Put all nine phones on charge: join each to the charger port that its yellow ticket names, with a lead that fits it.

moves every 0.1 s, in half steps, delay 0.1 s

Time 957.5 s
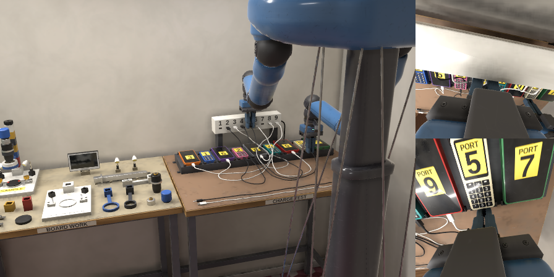C520 R615688711500600501597499524009e644637637 L549665737500600500597500523015e549607656

R501498497
hold
hold
hold
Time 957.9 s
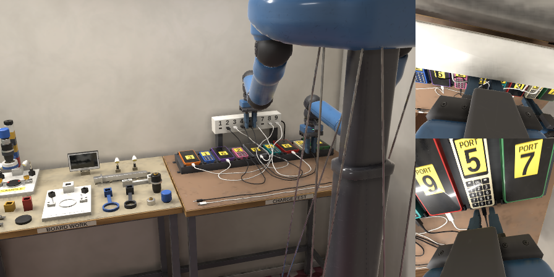C520 R615688711501600501597499524021e644637637 L549665736500600500597500523026e549607656

hold
R501476497 L504474486500496500500
R503454494500504500500 L508454470500492500500
R510454489500516500500 L514466438500484500500
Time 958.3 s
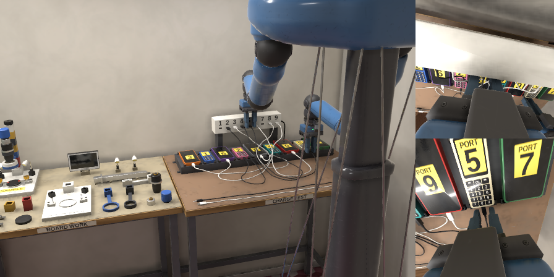C520 R615685711501600500597499523021e644637637 L549661734500600500597500525026e550610654

R520464486498526501500 L519492410500474500500
R531476482498528501500 L513512400500470500500
R539488479500528500500 L501522400499468498500
R542496480500530500500 L482532403497468499500
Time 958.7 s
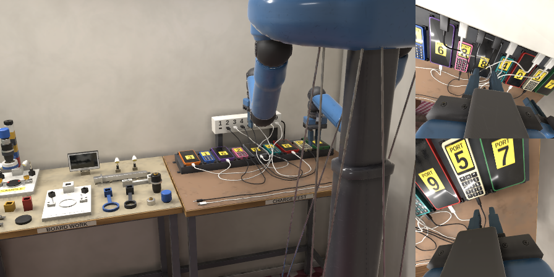C520 R620678707500600500600500505021e647638633 L552660716500600501590500543026e551626636

R542498480500530500500 L465538409497468499500
R541500478500530500500 L456542414499468498500
R542500480500530500500 L453542416500470500500
R543500479500530500500 L455540415498470501500
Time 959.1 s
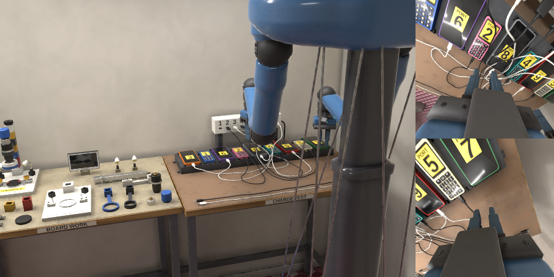C520 R629678703500600500598500482021e650640627 L544668697501600501577499563026e548635618

R543502479500530500500 L460536412498470501500
R542504480500530500500 L467532413500470500500
R542504480500528500500 L473528416500472500500
R540502481499526498500 L480522431498476501500
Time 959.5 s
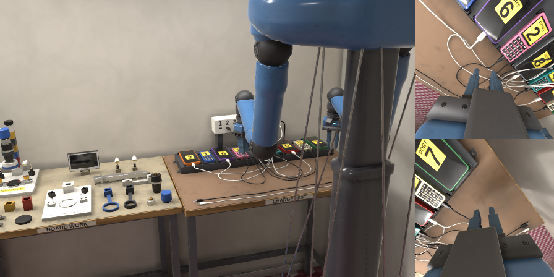C520 R639678698499600500592501460021e653641621 L535676678500600501561499579026e548640599

R534502482499524498500 L487516447498482501500
R520502491500514500500 L493510472
L498504492
hold
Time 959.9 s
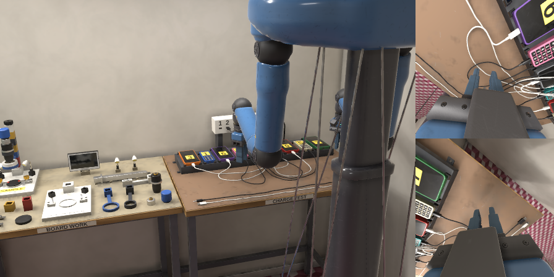C520 R645679695499600500585501448021e654641619 L533679668500600500552500585026e549641593

hold
hold
B500506500
B501517500
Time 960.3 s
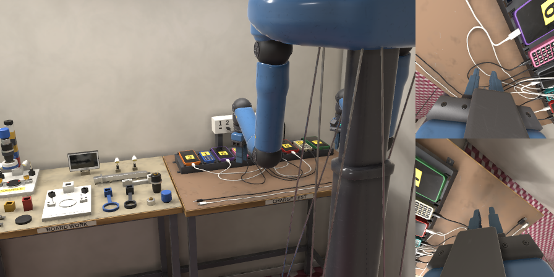C520 R644679695499600500585500448021e653641619 L533679668500600500553500585026e548641593

B502530500
B503540500
B503548500
B503553499
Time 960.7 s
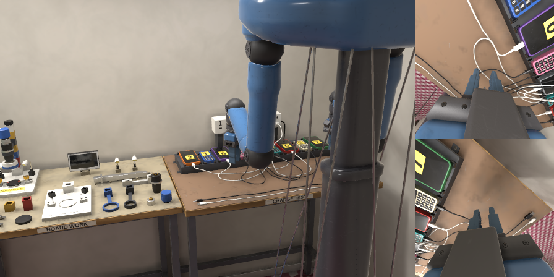C520 R631679693499600500585501448021e637641616 L520679666499600500553500585026e532641590

B503555499
L502498499 B503554500
B503550500
B503545500
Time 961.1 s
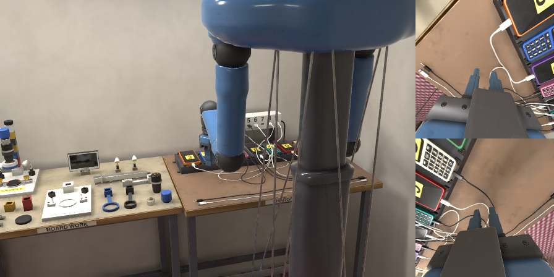C520 R607679688500600500585500448021e614641611 L495679661500600500553500585026e508641586

R503500501 B502536500
B501526500
B501514500
hold
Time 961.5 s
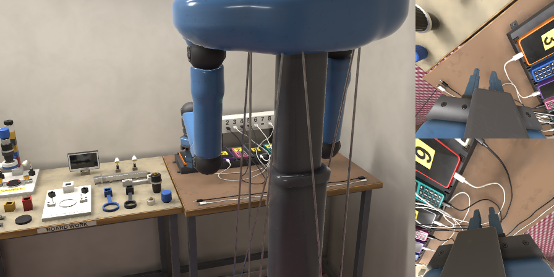C520 R592678686500600500585500448021e601641609 L480679659500600500553500585026e496641583

hold
hold
hold
hold
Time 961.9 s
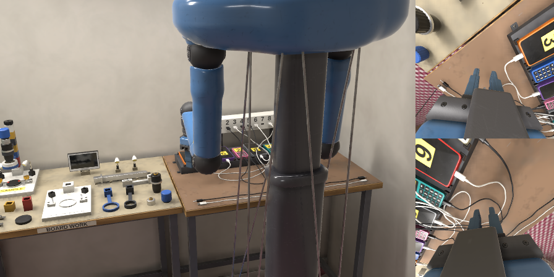C520 R594679686499600500585501448021e602641609 L482679659500600500553500585026e497641584

hold
hold
hold
hold
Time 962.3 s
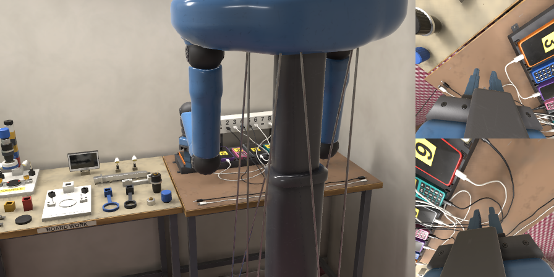C520 R592679686500600500585500448021e602641609 L480679659500600500553500585026e496641583

hold
R530498487500512500505 L505498476500486500495
R560498472500524500500 L508498451500472500500
R582498461500530500500 L511498440500468500500
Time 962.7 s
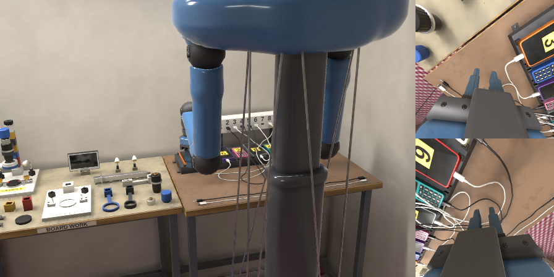C520 R597679684499600500582500443021e603641606 L481679656500600500546500589026e497641579

R593498457500534500500 L513498439500468500500
R597500456499536498500 L513498439500466500500
R597500459499538498500 L512500442500466500500
R597500459499538498500 L510502443500466500500
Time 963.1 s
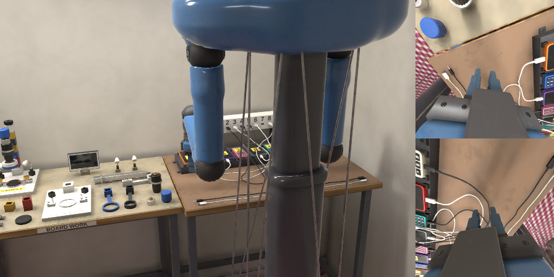C520 R617679675499600500565501424026e602641599 L484678642500600500523500597021e500641565

R597502459499536498500 L509502441499466498500
R596504457499536498500 L511502440499466498500
R596504457499536498500 L512504442500466500500
R596506457499536498500 L512506442500468500500
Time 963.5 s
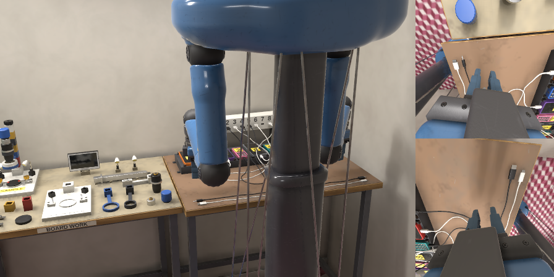C520 R638679666499600500541501409026e601641598 L486679630500600500497500600021e503638552

R592510462499534498500 L510510443498470501500
R571516470501522497500 L510516450498478501500
R551518479500510496500 L507520461500490500500
R526512489499504498500 L504514479
